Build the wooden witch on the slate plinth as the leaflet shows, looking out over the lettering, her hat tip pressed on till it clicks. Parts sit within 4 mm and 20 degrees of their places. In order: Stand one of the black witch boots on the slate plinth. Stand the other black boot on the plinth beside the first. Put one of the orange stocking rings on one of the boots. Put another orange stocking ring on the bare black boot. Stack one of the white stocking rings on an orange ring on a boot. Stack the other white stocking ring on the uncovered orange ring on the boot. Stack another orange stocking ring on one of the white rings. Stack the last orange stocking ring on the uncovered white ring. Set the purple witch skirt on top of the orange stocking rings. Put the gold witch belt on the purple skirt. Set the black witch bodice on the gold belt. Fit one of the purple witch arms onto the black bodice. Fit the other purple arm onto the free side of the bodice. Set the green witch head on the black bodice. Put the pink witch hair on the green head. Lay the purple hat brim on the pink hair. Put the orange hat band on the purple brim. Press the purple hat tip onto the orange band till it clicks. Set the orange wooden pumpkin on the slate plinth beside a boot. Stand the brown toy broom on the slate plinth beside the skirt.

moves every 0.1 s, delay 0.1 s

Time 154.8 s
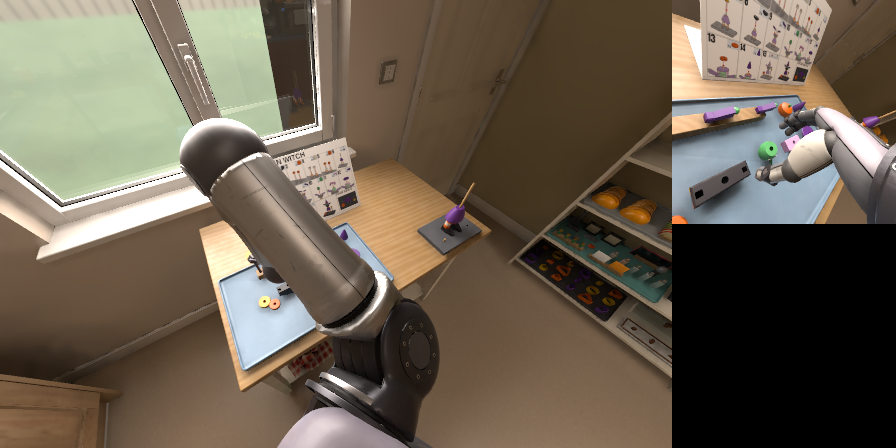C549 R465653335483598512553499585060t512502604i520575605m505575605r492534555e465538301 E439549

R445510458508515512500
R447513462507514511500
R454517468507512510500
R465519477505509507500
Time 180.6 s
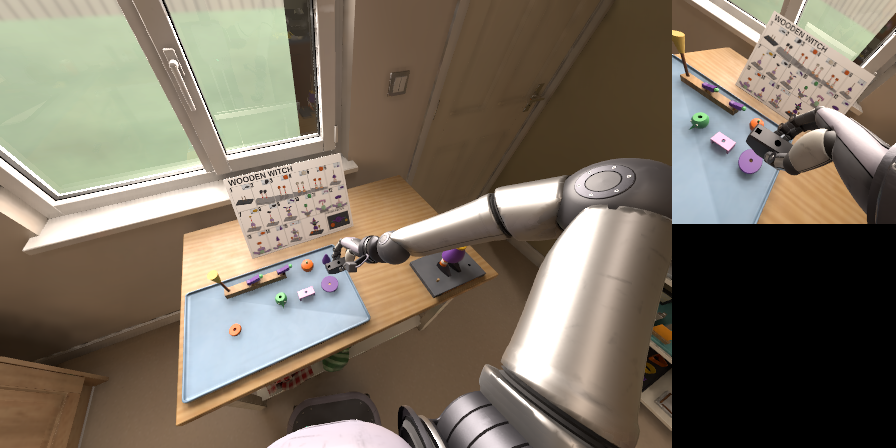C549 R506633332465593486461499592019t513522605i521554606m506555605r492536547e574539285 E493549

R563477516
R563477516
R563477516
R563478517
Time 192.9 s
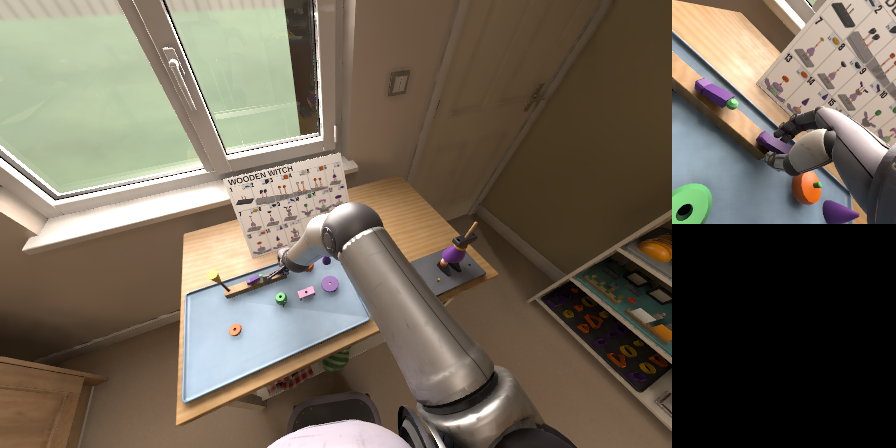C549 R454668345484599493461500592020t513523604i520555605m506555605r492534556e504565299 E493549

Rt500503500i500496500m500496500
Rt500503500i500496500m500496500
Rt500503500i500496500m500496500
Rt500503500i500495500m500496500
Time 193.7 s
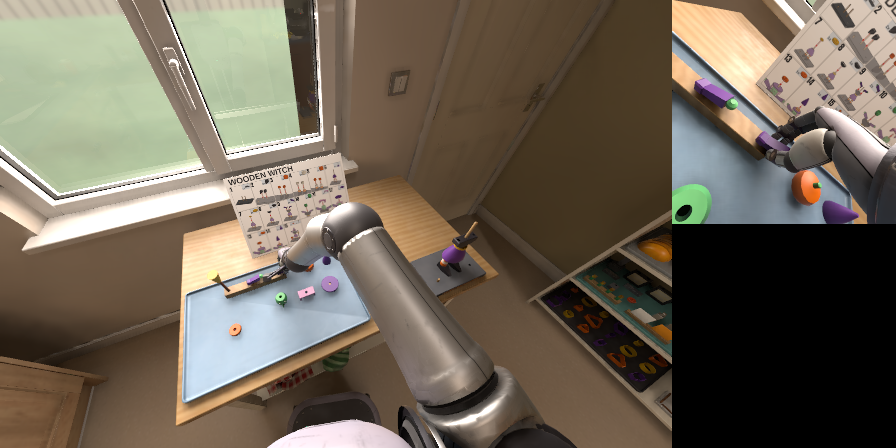C549 R454668345484599493461500592010t513527604i520550606m505550605r492534555e504565299 E493549

R500483500t501511497i499493498m500494498
R504471500500503500500r500500498
R510461500500507500500r500500498
R519461499500513499500i499494498r500500498
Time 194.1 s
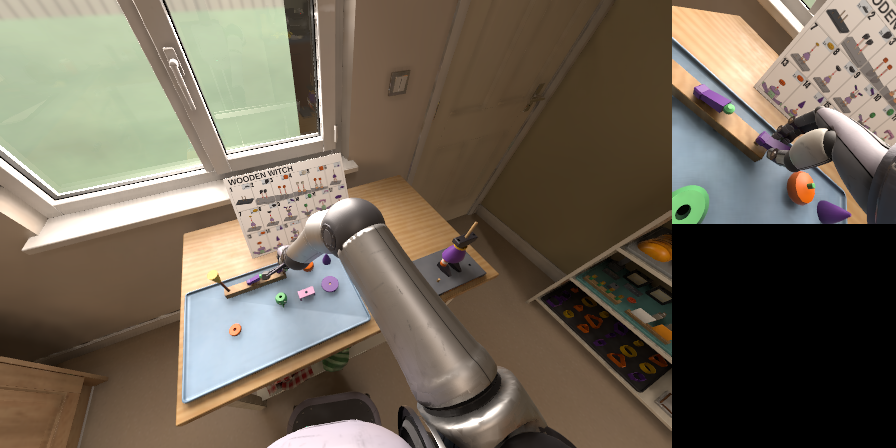C549 R455662345484599493462500593009t513528604i520549605m505549605r492534552e504557298 E493549

R527468499500519499500e502464487
R533477499500523499500r500500498e507472492
R536483500500524500500e512478496
R537485500500525499500e514481498
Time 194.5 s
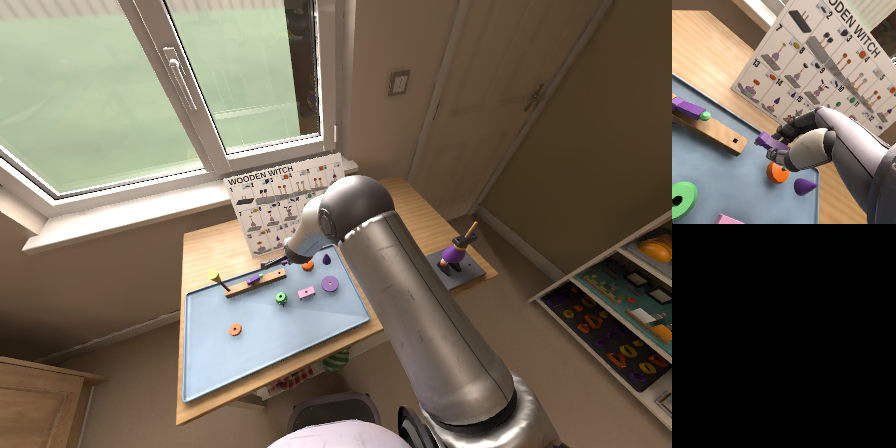C549 R464652346484599497483500599009t513528604i520549605m505549605r492534550e506546295 E493549

R537486499500525499500r500501498e518483500
R537486499500525499500e523486503
R537487499500525499500e521487502
R537487499500525499500
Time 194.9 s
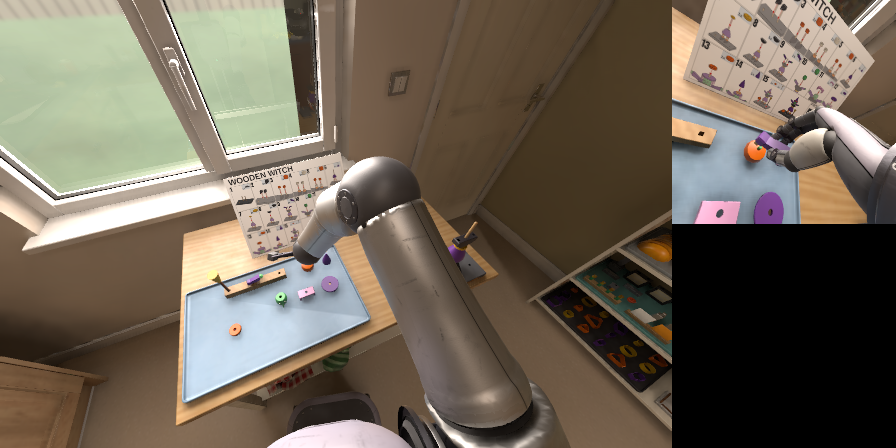C549 R476647346484599502512500599009t513528604i520549605m505549605r492535548e513541295 E493549

R536487499500525499500r500501499
R535487499500525499500
R536488499499525500500
R536488499499525500500
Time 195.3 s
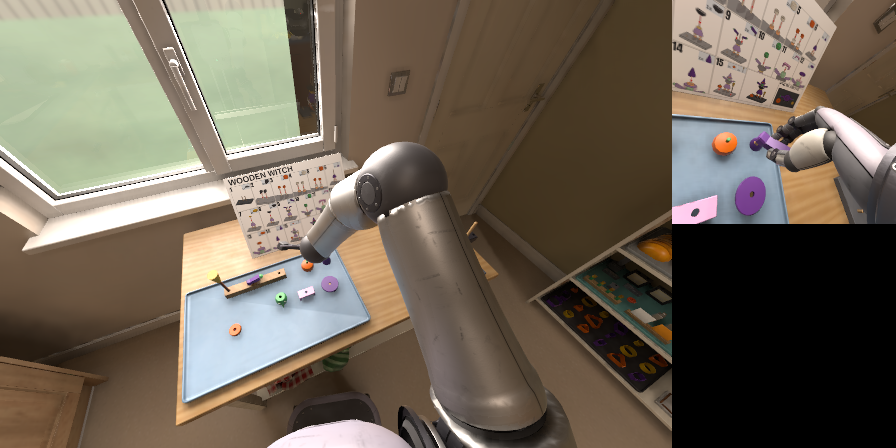C549 R488643346486599506540500592009t513528604i520549605m505549605r492536547e516537294 E493549

R536488500500525500500
R536488500500525499500
R536488499500525499500
R535488500500525499500
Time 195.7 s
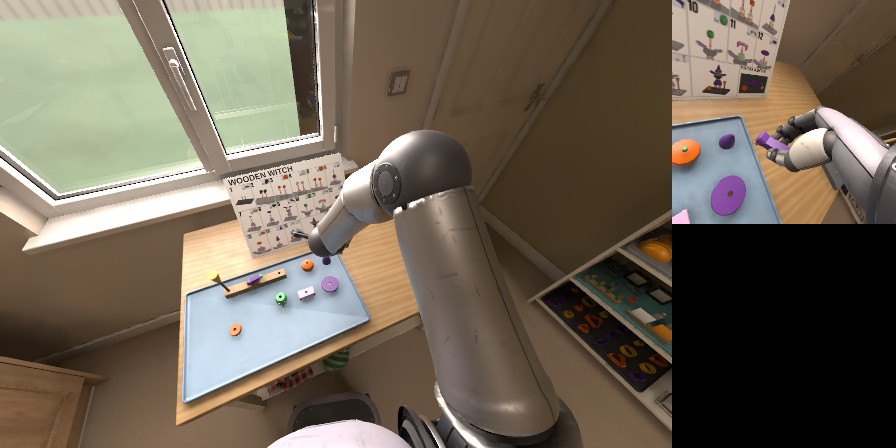C549 R501640346488599510565500576009t513528604i520549605m505549605r492536547e520534293 E493549

R535489500499525499500
R536489500499525500500
R536489500499525500500
R536489499500525500500
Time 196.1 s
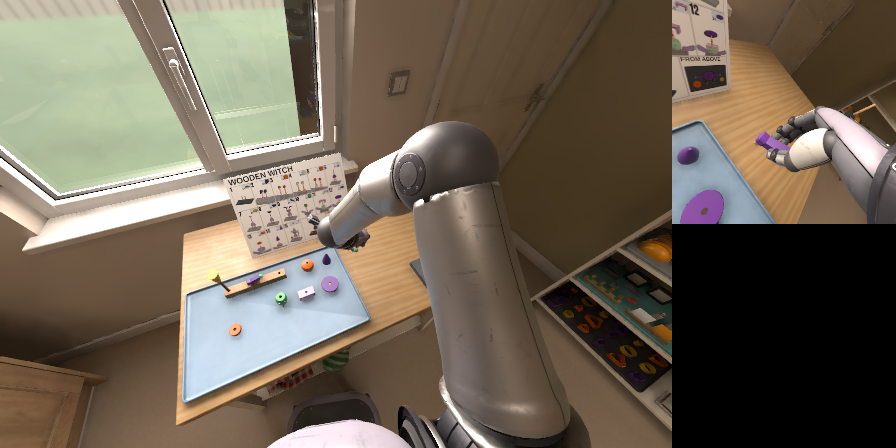C549 R513636347492599512584501554009t513528604i520549605m505549605r492536547e526532293 E493549

R535489499500525499500
R535489500500525499500
R535489500500525499500
R535489500499525500500e514500501
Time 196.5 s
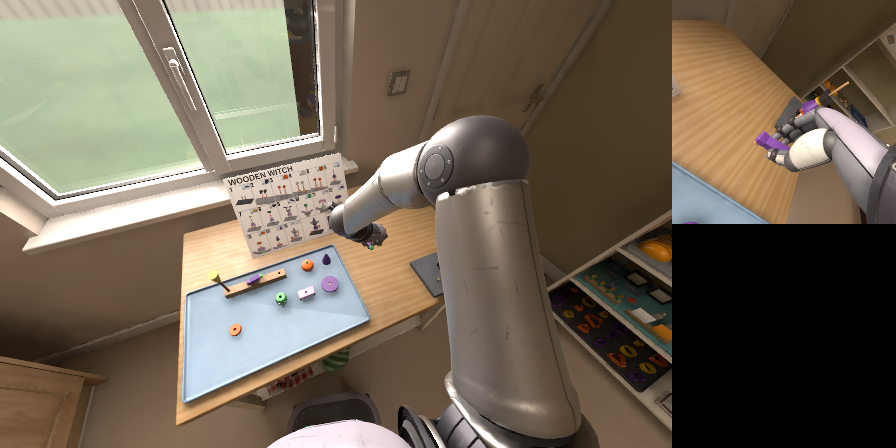C549 R525632347496599514596500528009t513528604i520549605m505549605r492536547e532532293 E493549

R535489500499525500500
R536490500499525500500
R535490500500525499500
R536490500500525499500
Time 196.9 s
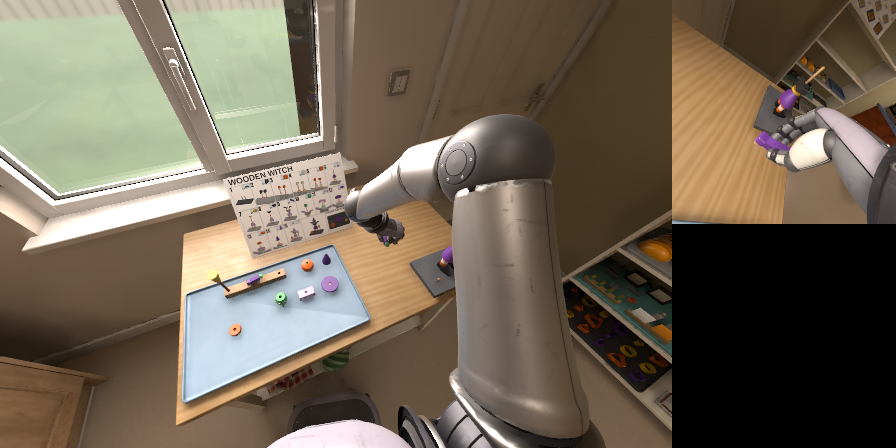C549 R538629347500599514600501498009t513528604i520549605m505549605r492536547e537532294 E493549

R535490500500525499500
R536490500500526500500
R535490500500525500500
R535490500500525500500
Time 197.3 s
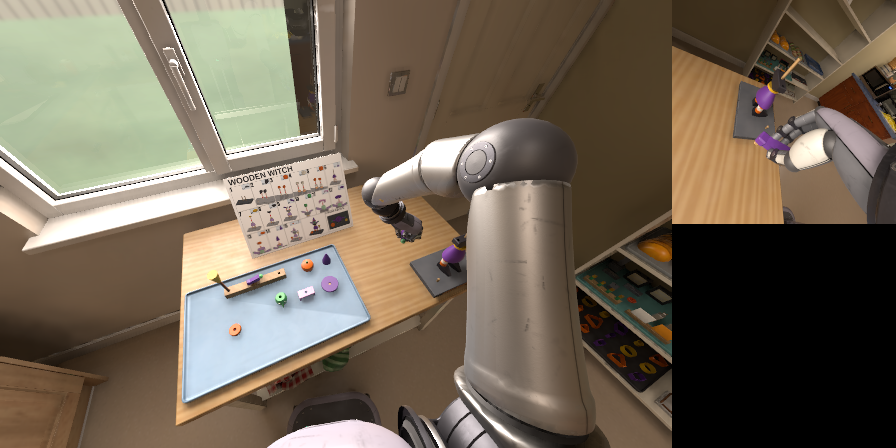C549 R550626347504599513595500469009t513528604i520549605m505549605r492536547e543534294 E493549

R535490500499525500500
R536491500499525500500
R535492500500525500500
R535492500500525499500
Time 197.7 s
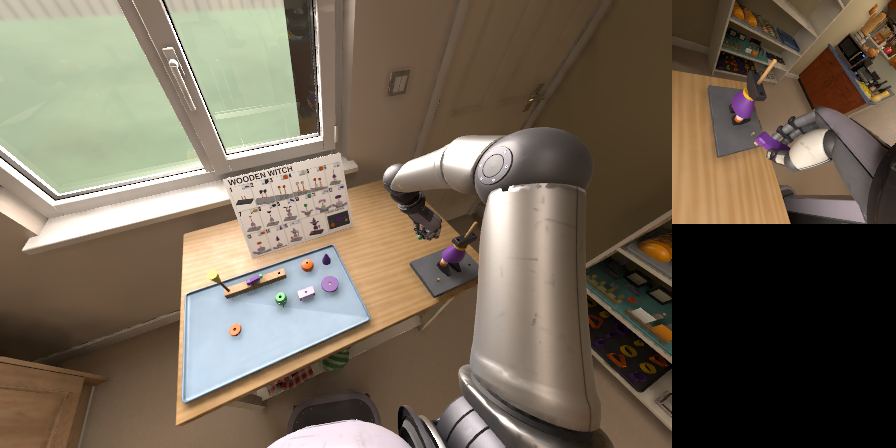C549 R562623347507599510582500443009t513528604i520549605m505549605r492536547e549537296 E493549

R535492500500525500500
R535492500500525500500
R535492500500525500500e513517506
R533495500500523500500
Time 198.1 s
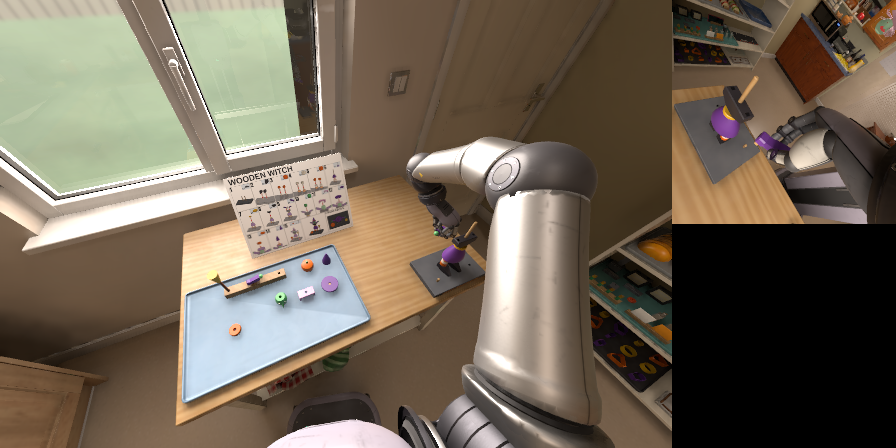C549 R575621348510599508562500421009t513528604i520549605m505549605r492536547e555542297 E493549

R530498500500521500500
R523504499500516500500
R515511499500511499500
R508512499
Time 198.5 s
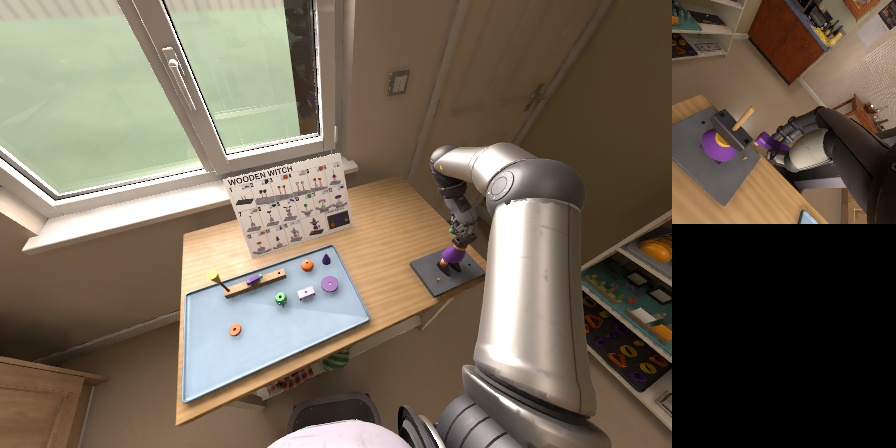C549 R584621348511599505542500409009t513528604i520549605m505549605r492536547e558549299 E493549

R503508499
R500503499500501500500
hold
hold
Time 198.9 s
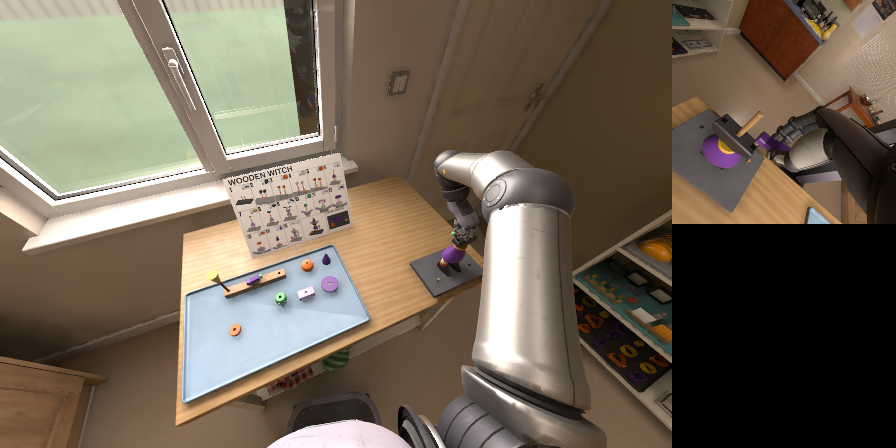C549 R586624348512599505539500408009t513528604i520549605m505549605r492536547e558551300 E493549

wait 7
R498498499
hold
hold
hold
hold
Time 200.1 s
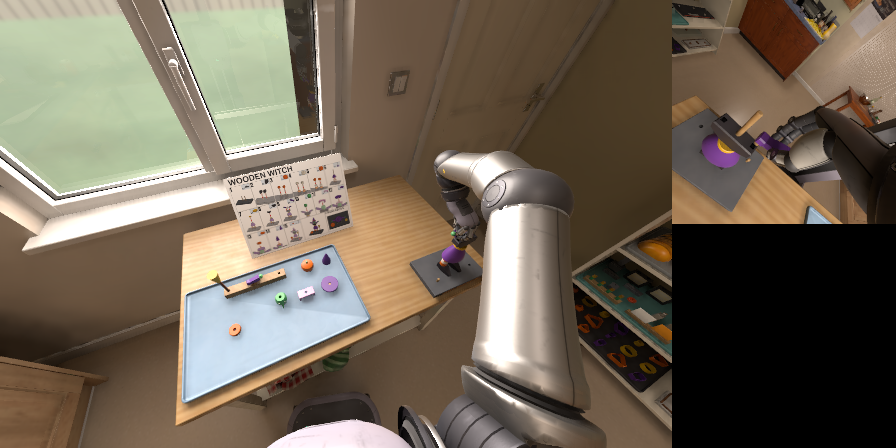C549 R585624348511599505539500408009t513528604i520549605m505549605r492536547e558551300 E493549

R497502498502499500500
R496505497503499500500
R496508497
R498508498502500499500
R499509499
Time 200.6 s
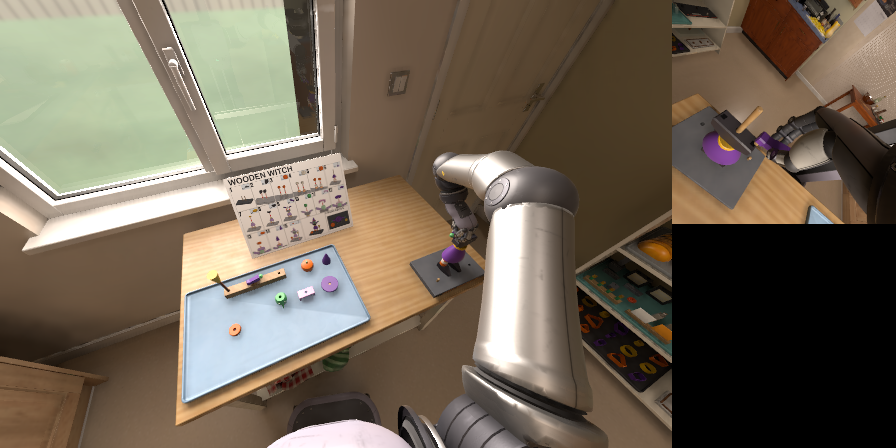C549 R585626347511599507540502408009t513528604i520549605m505549605r492536547e559550300 E493549

R500509499501499500500
R500509499500498500500
R500508498500498500500
R500506498500498500500
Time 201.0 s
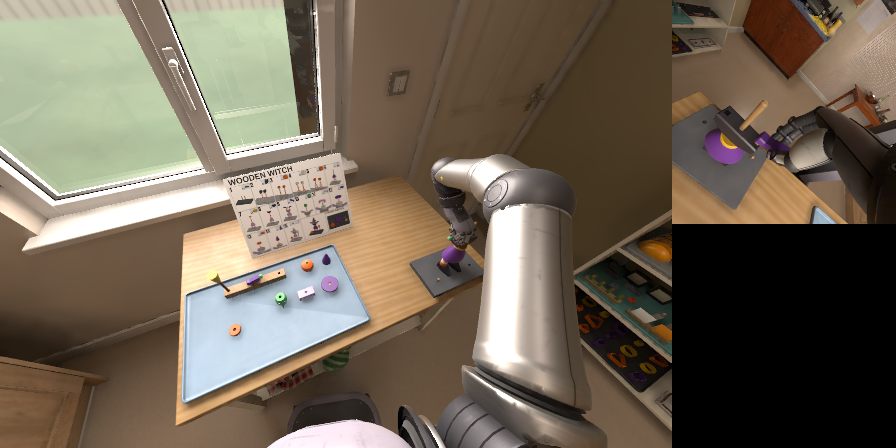C549 R585629347512599508541502409009t513528604i520549605m505549605r492536547e559551300 E493549

hold
hold
R499499499
hold
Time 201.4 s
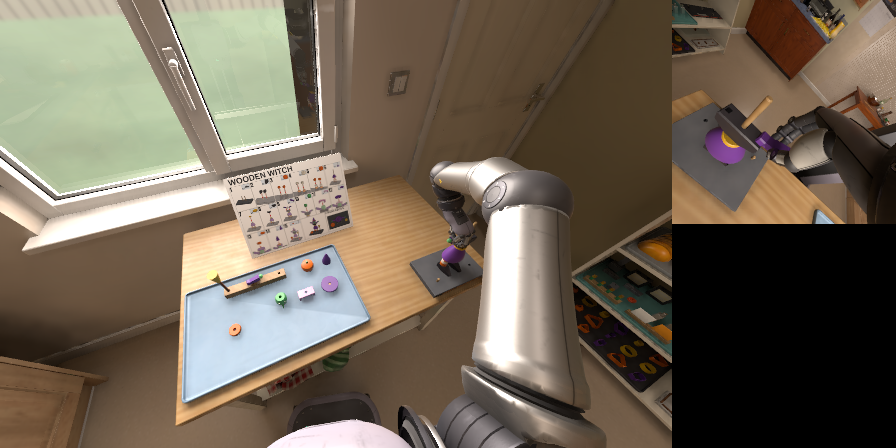C549 R585630347512599508542502409009t513528604i520549605m505549605r492536547e559551300 E493549

hold
R499498499t500506498i499497499m500498499
Rt499500500i500499500m500499500
R499497499t500498500i500502500m500502500
R499497499t500498500i500503500m500503500
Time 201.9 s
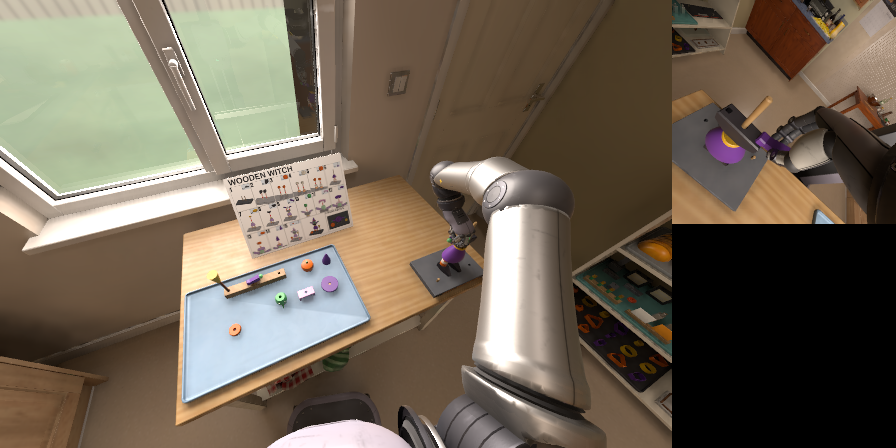C549 R585630347511599508542502409011t512526605i520549606m505550605r492536547e559551300 E493549

R499496499t500497500i500504500m500504500
R498493499t500493500i500509500m500508500r500499502
R497484498t500494500m500507500r500499504
R496473497m500505500r500498505
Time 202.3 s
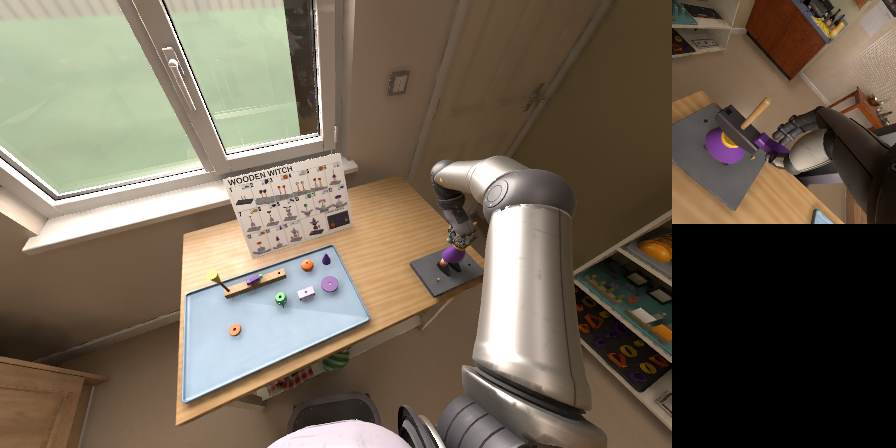C549 R585629347511599508542503409022t512521605i520556606m505556605r492535548e559550299 E493549

R496460497r500499505
R496452497m500501500r500499504e497474488
R497450497r500500503e496476489
R498454498
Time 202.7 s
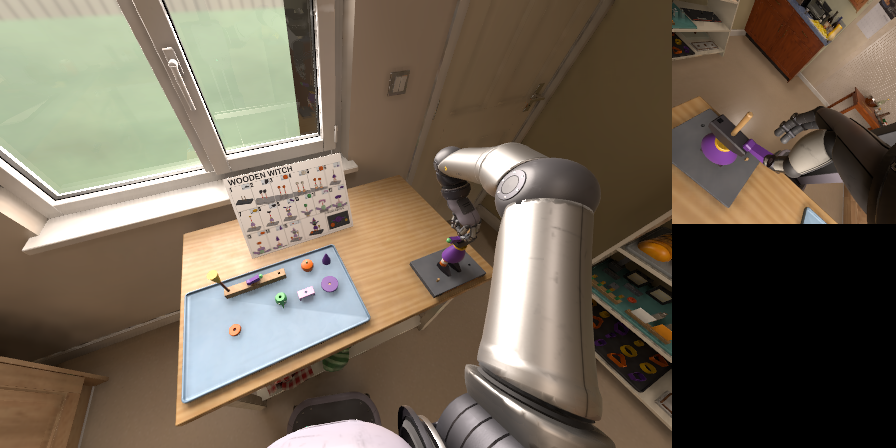C549 R584616347511599508542503409028t512519605i520559605m505559605r492534554e558542296 E493549

R498464499
R499474499
R499485499
R499492499
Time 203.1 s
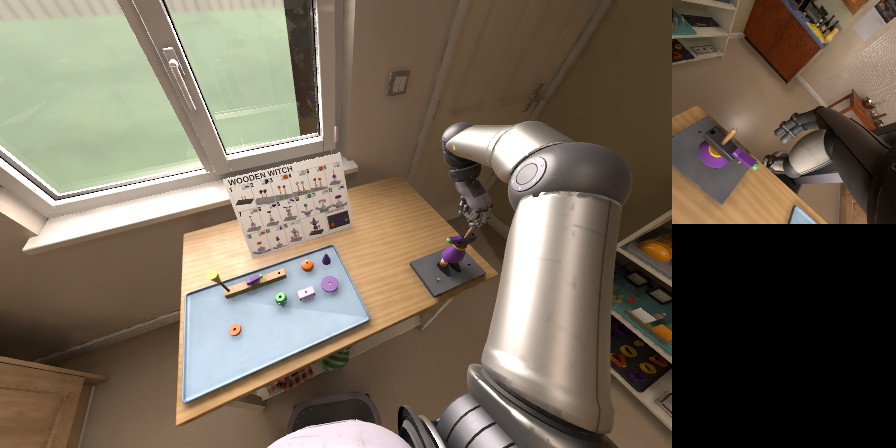C549 R584605347511599508542503409028t512519605i520559605m505560605r492534555e558538294 E493549

hold
hold
hold
R499501499
R499508499e499509500
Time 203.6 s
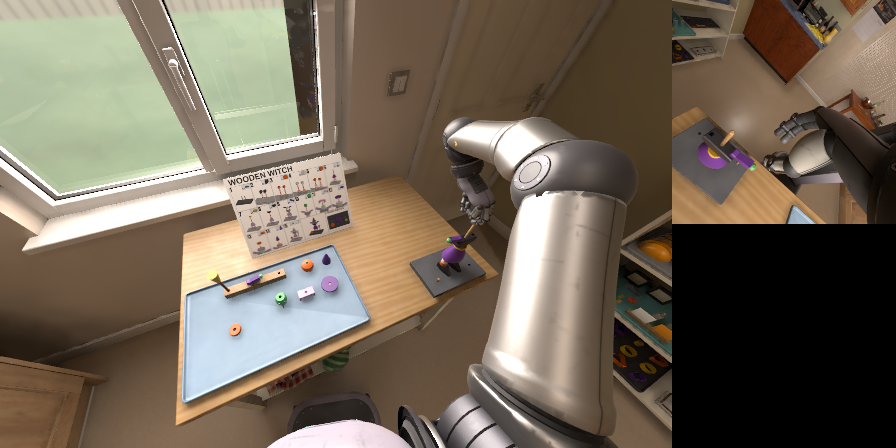C549 R584604347511599508542502409028t512519605i520559605m505560605r492534555e558538294 E493549

R499517499e500518500
R499526499e500525500
R499530499e501528501
R499530499e500528501
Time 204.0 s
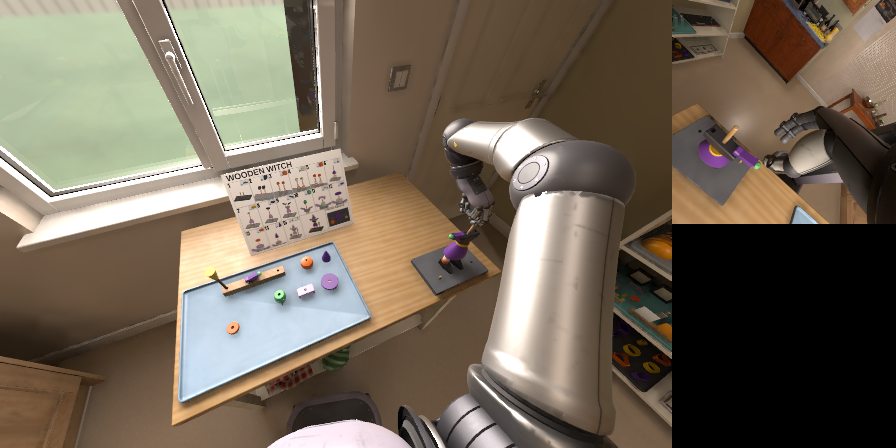C549 R583605347511599508542502409028t512519605i520559605m505560605r492534555e558538294 E493549

R499526499e500527500
R499518499e500524499
hold
hold
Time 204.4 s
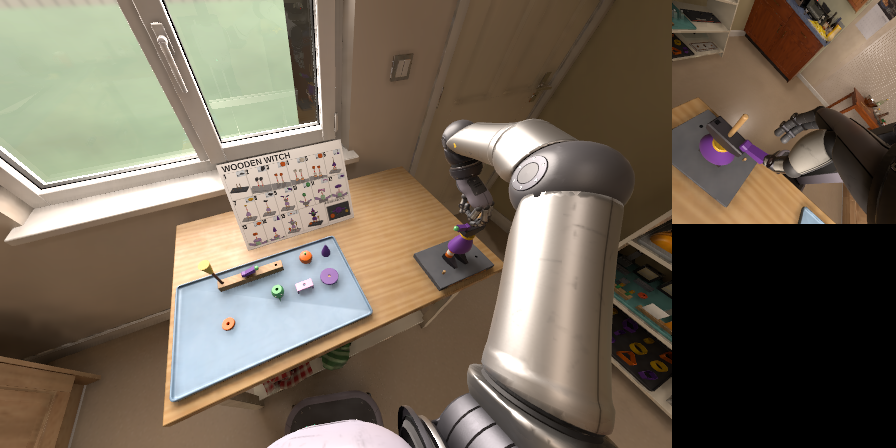C549 R583604346511599508542502409028t512519605i520559605m505560605r492534555e558538294 E493549

hold
hold
hold
R492501498500496500500
R484501497500491500500
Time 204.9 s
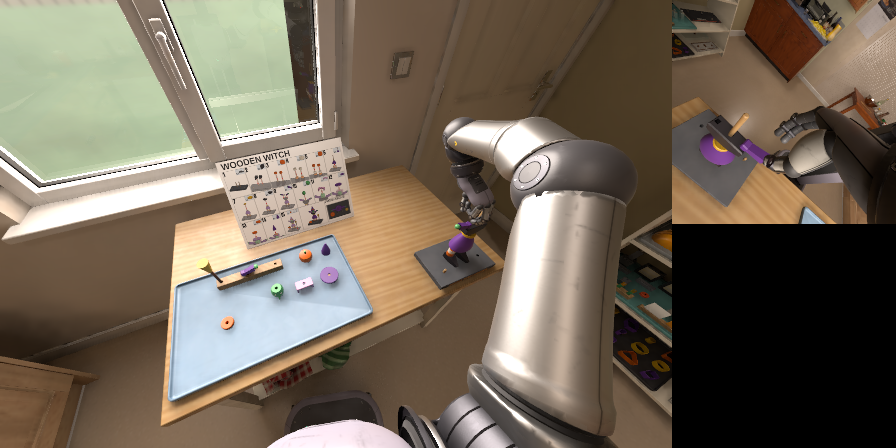C549 R583603347511599508542502409028t512519605i520559605m505560605r492534555e558538294 E493549

R472502497500485500500
R464503496500480499500
R459504496500477499500
R458505495500475500500
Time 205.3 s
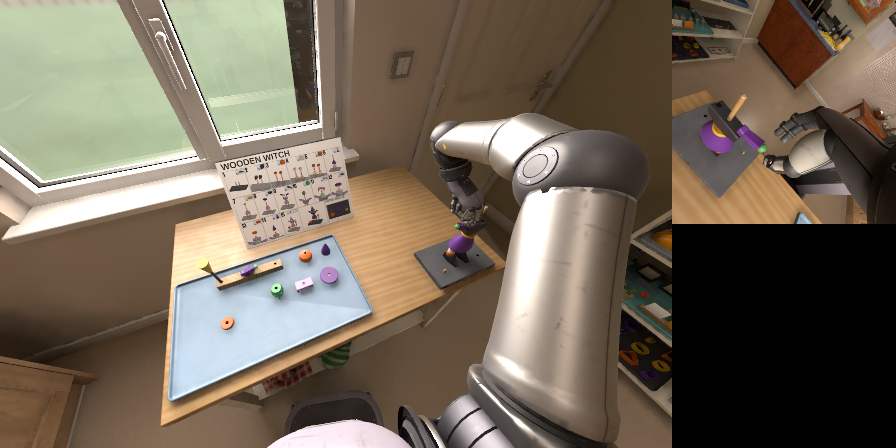C549 R575605346510599510557502418028t512519605i520559605m505560605r492534555e554532291 E493549

R457505495500475500500e482484491
R457506495500475500500e481485492
R457506496500475500500
R456507496500475500500
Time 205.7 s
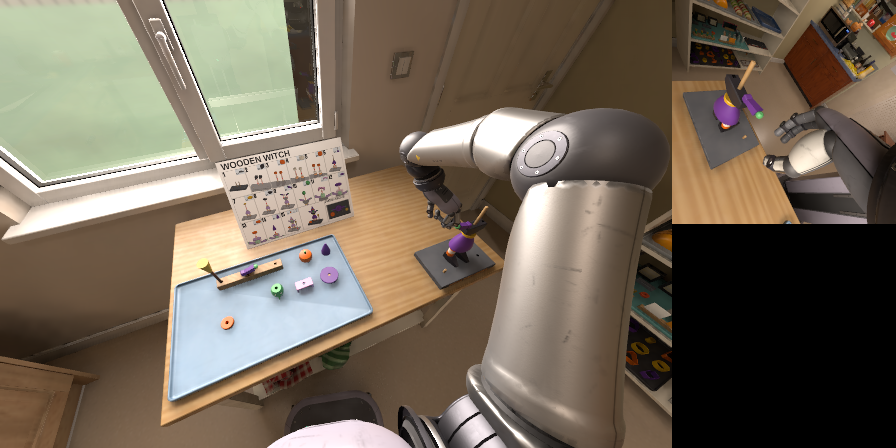C549 R560607345508599512579502438028t512519605i520559605m505560605r492534555e548527288 E493549

R456508496500475500500
R456508495500475500500
R456508495500475500500
R457508496500475500500
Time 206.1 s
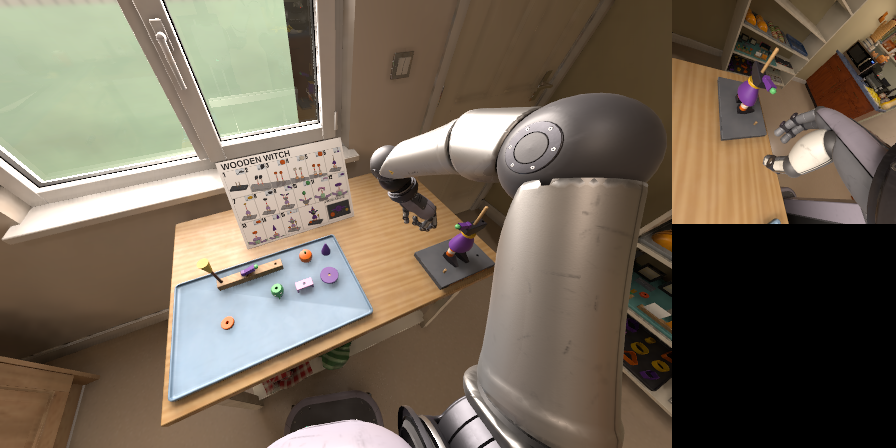C549 R546610344504599514593501464028t512519605i520559605m505560605r492534555e542525287 E493549

R457508496501475500500
R457508496501475500500e480496496
R457508496500475500500e479497496
R456509496500475500500
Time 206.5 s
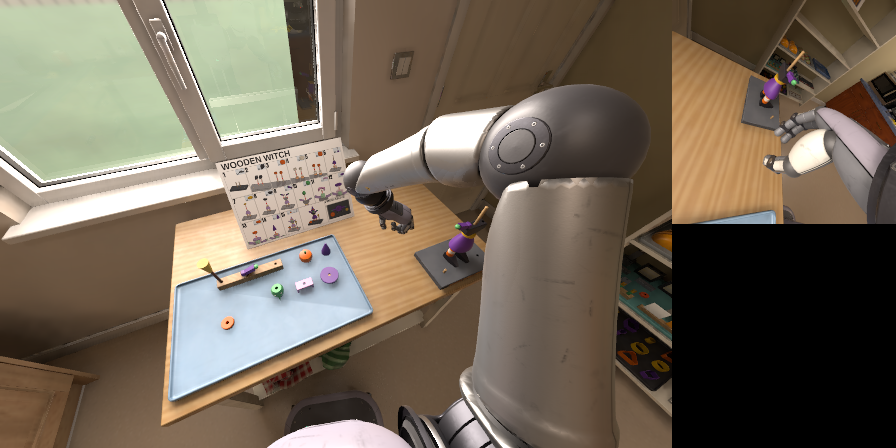C549 R531613343500599515600501492028t512519605i520559605m505560605r492534555e536523286 E493549

R456509496500475500500
R457509496500475500500
R457509496501475500500
R457510496501475500500
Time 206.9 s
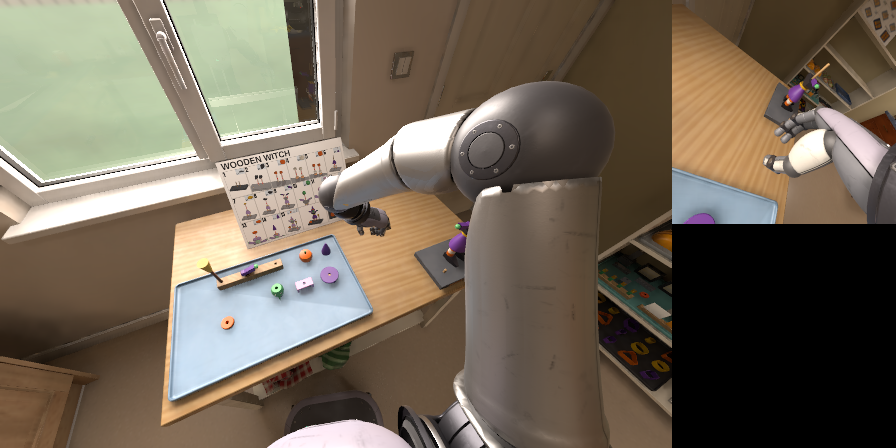C549 R517616342496599514598501522028t512519605i520559605m505560605r492534555e530523285 E493549

R457510496501475500500
R457510496500475500500
R457510496500475500500
R457510496500475500500e481504499
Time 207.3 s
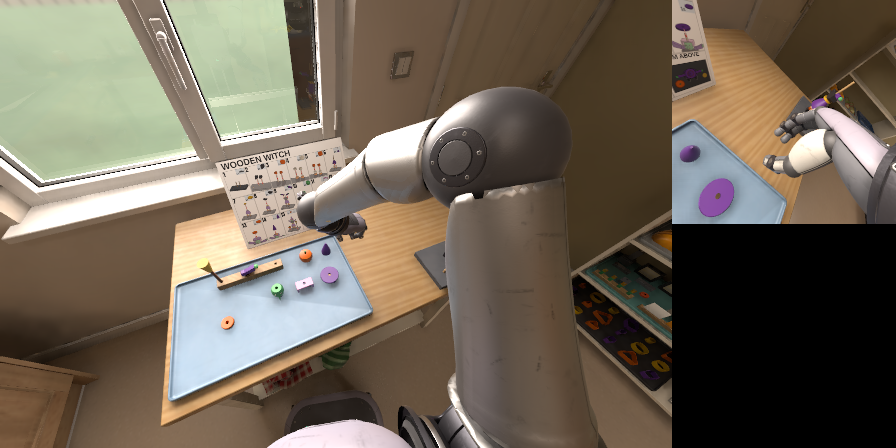C549 R503619341492599513587500549028t512519605i520559605m505560605r492534555e524525285 E493549

R457510496501475500500
R457510497501475500500
R457510497501475500500
R457510497500475500500
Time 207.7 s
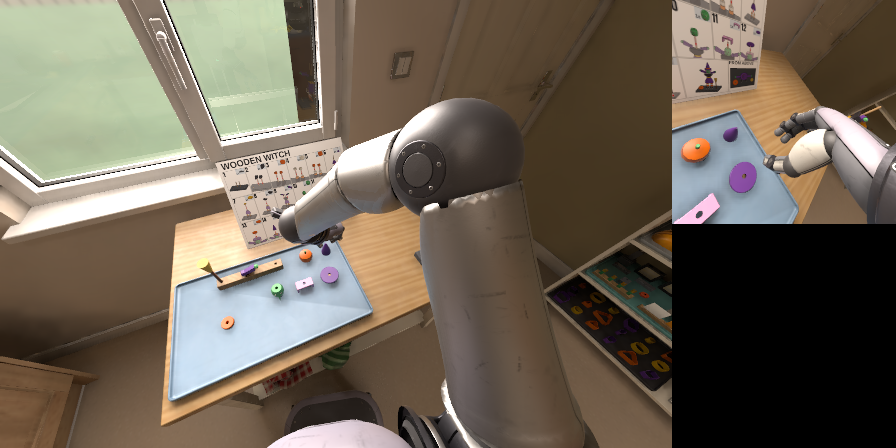C549 R488623340489599511570500572028t512519605i520559605m505560605r492534555e518527286 E493549

R457511497500474501500
R457511496500474501500
R457511496501475501500e492514509
R457511496501475500500e493516511
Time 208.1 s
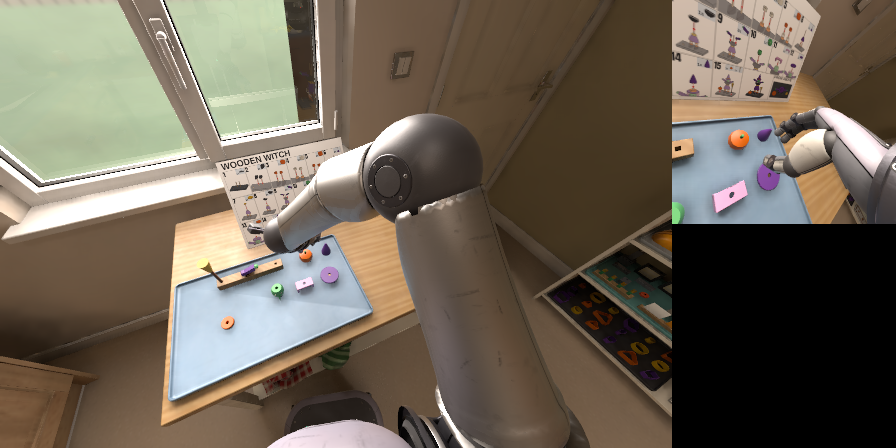C549 R474627339486599507545500589028t512519605i520559605m505560605r492534555e514530287 E493549

R457511497501475500500
R457512497500475500500e494519513
R457512497500475501500e496522515
R457512497500475501500e495523513
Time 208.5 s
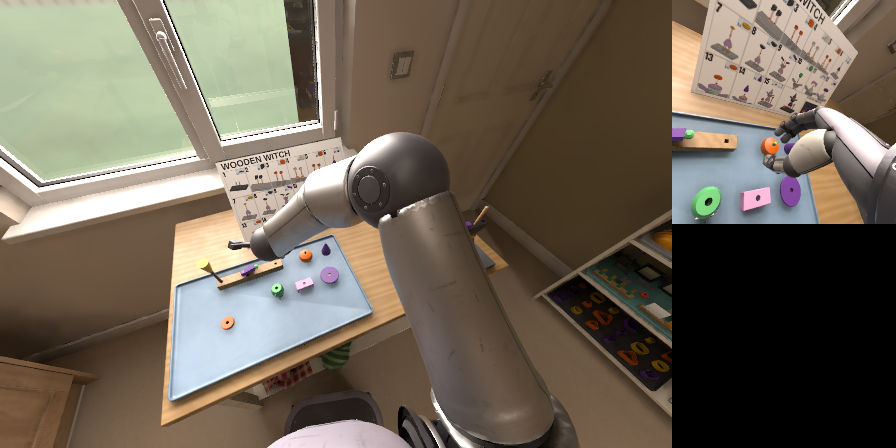C549 R459631338485599503518500598028t512519605i520559605m505560605r492534555e512537292 E493549

R457512497501475501500e494524512
R457513497501475501500e495528514
R457513497501475501500e494529513
R458514497500476501500e494531512
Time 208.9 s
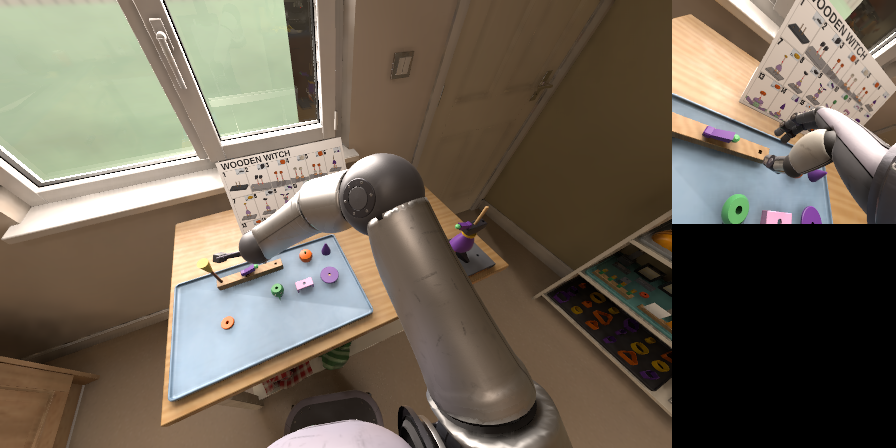C549 R444635337484599499488499599028t512519605i520559605m505560605r492534555e510546296 E493549

R463517497500478500500e494534511
R468519497500481501500e493533509
R478521498501487501500e496531508
R487520499501492501500e500528508
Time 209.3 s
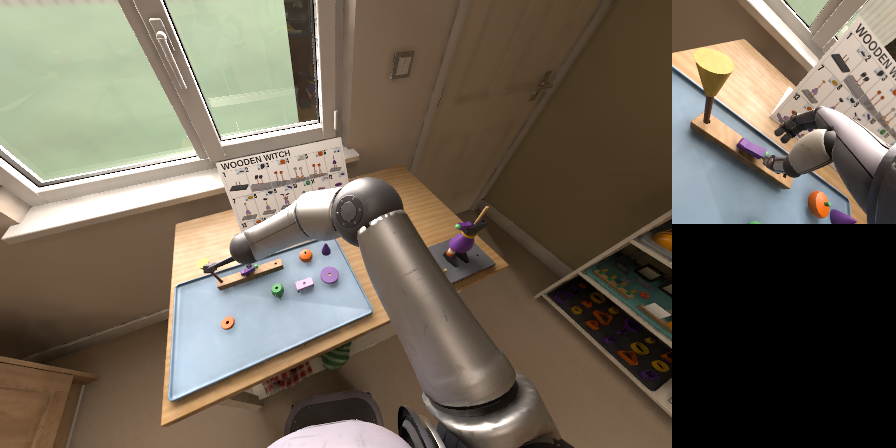C549 R432641336484599495464499593028t512519605i520559605m505560605r492534555e507556299 E493549

R495514499e502519506
R499507500500499500500e502510503
hold
hold
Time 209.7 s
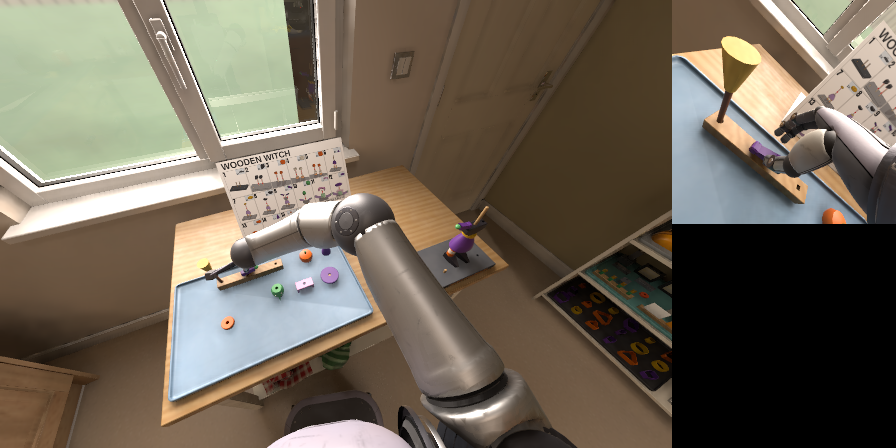C549 R430646336484599494460499591028t512519605i520559605m505560605r492534555e508561301 E493549

hold
R500499499
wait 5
R501500500
hold
hold
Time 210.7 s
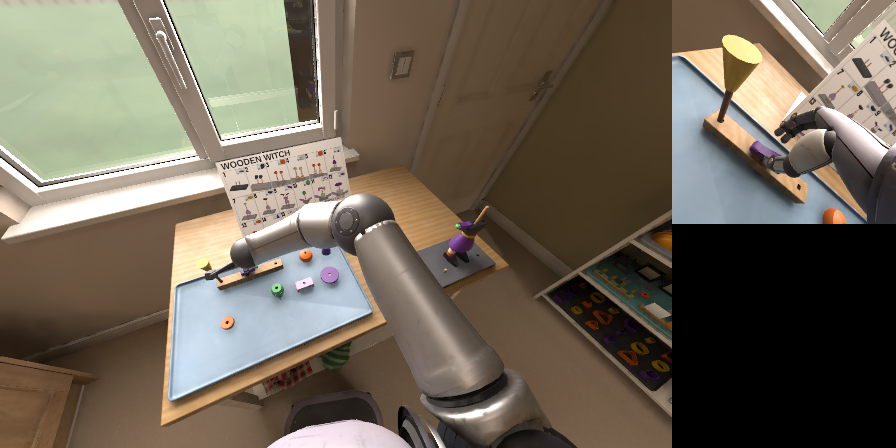C549 R430646336484599494460499592028t512519605i520559605m505560605r492534555e508561301 E493549

R501508499500501500500
R502516499499501500500
R502519499
R501517499499501500500
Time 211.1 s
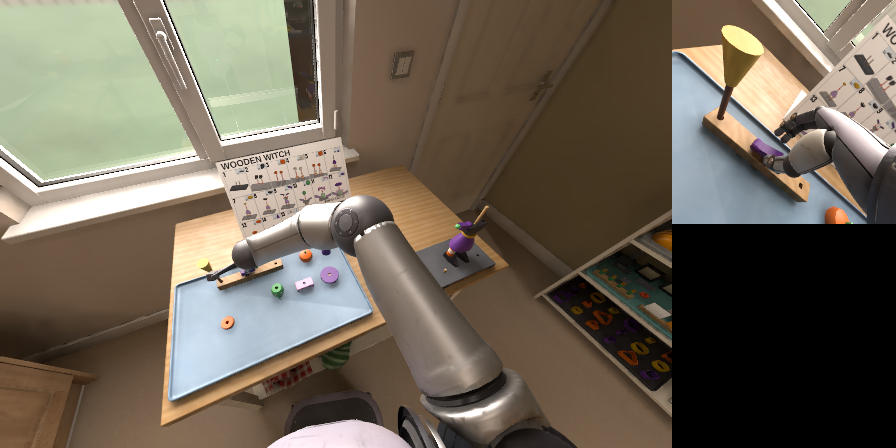C549 R431649336484599494461499592028t512519605i520559605m505560605r492534555e507564301 E493549

R501511499
hold
hold
R500500499
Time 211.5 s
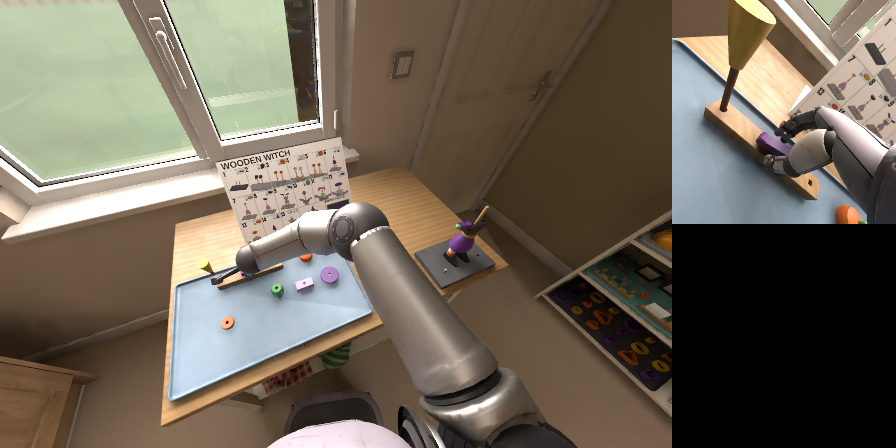C549 R431653336484599493461500592028t512519605i520559605m505560605r492534555e507566301 E493549

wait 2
Rt500506500i500494500m500495500
hold
Ri500494500m500495500
Rt500504500i500494500m500495500
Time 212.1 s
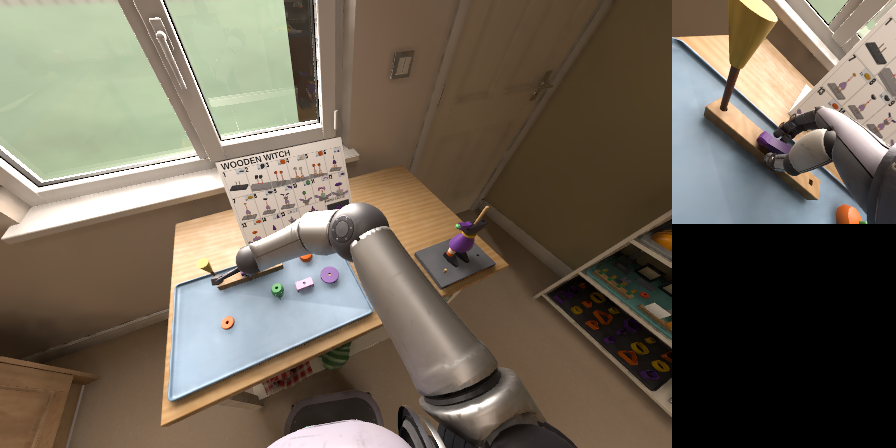C549 R431653336484599493461500592019t512523605i520554606m505555605r492534555e507566301 E493549

Rt500504500i500494500m500495500
Rt500505500i500494500m500495500
Rt500505500i500498500m500494500
Rt500502499i499497499m500499499
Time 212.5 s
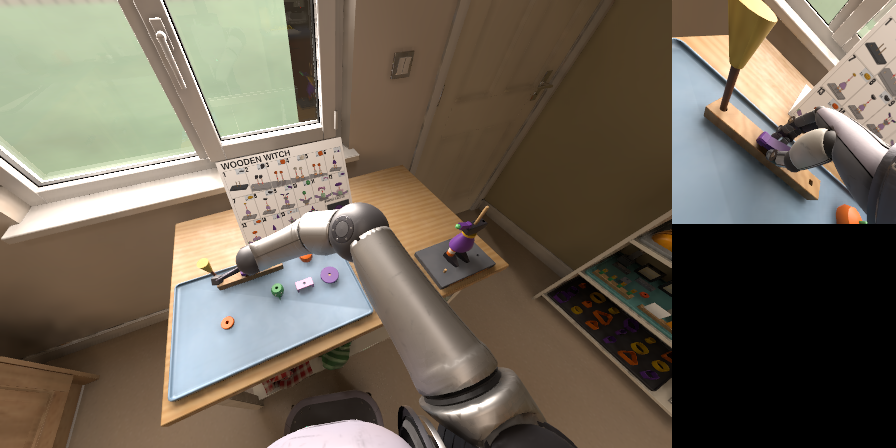C549 R431653336484599493461500592011t512527605i521550606m505550606r492534555e507566301 E493549

Rt501506498i499495498m500498498
Rt501510496i498493497m500496497r500500498
Rt501512496i498492497m500494497
R500499499r500500497
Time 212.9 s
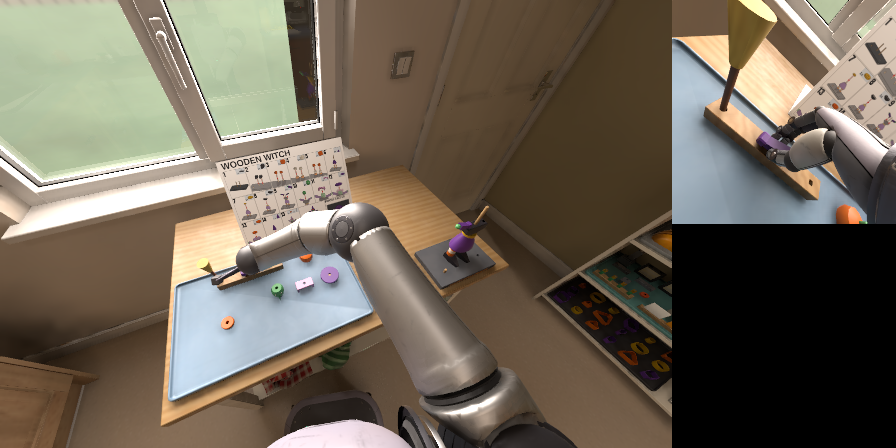C549 R431653336484599493461500592009t513528604i520549606m506550605r492534554e507566301 E493549

R500493499i499493498m499495498
R501483500r500500498
R506471499r500500498
R515462496
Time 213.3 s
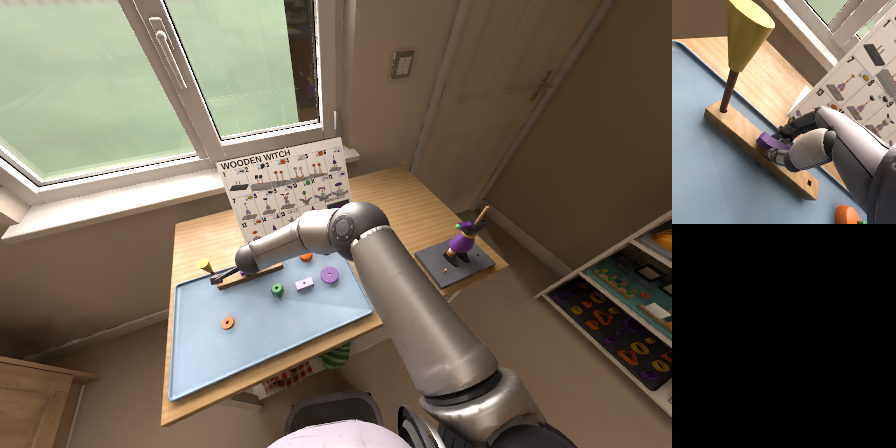C549 R431650336484599493461500592009t512528604i520549606m505549605r492534551e508563301 E493549

R529461492r500500498
R545468489
R558475487r500501498e552464502
R565480486500500499500e558470501
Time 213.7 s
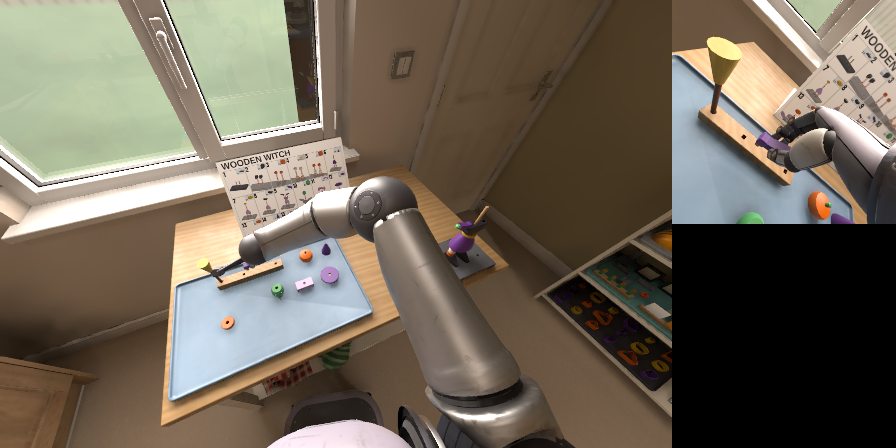C549 R442638334484599494461500592009t512528604i520549606m505550605r492534549e520550302 E493549

R567482487
R568483488
R568484490r500501499
R569484491500500499500
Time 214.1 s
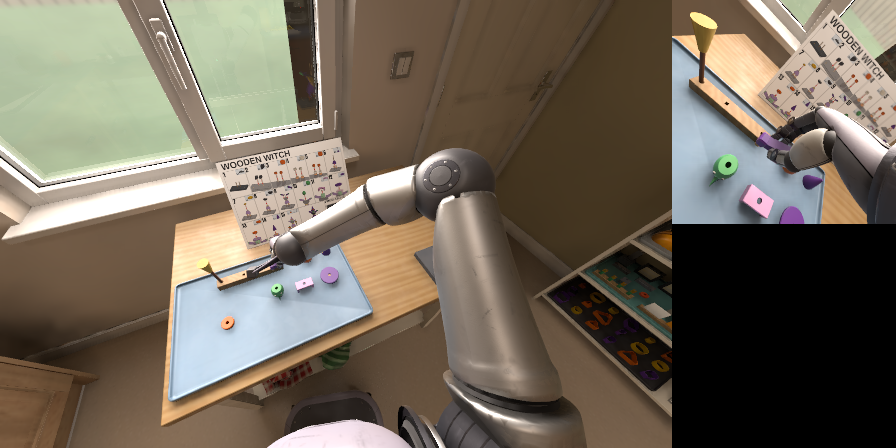C549 R464632330485599494461499592009t512528604i520549606m505550605r492535548e541542300 E493549

R569485492e563484477
R568485493e562486471
R568485494e559487466
R568485495500500499500e554486460
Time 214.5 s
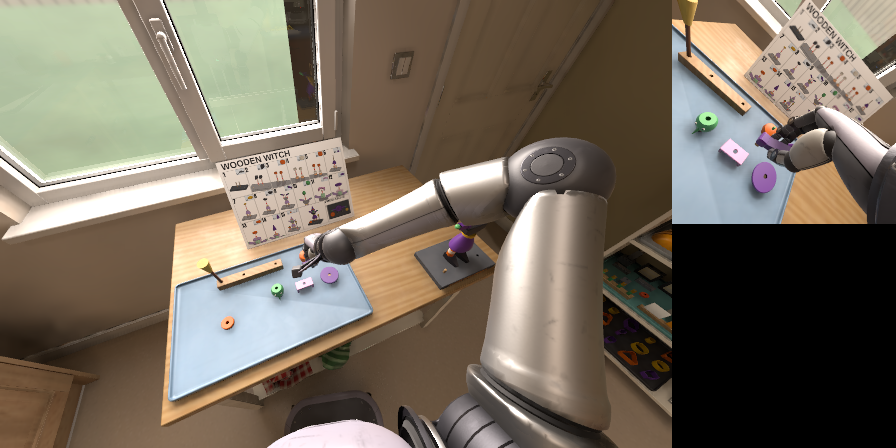C549 R487627328485599494461499592009t512528604i520548606m505550605r492536547e562536291 E493549

R568485496e548484455
R567485497e538482452
R567485497e525477450
R567486498499500499500e505468452
